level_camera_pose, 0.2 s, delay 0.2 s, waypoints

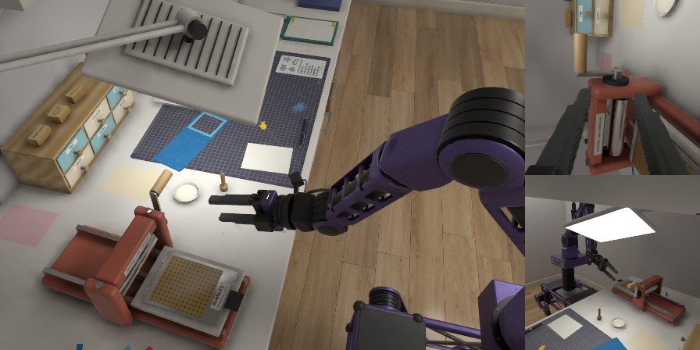R -89 726 556, -88 35 31, 33 94 -12, 44. Camera 891, 0 74 67, 100 0 0
R478681389412535531533594488044

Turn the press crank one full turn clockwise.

R467679397413539531536592487044
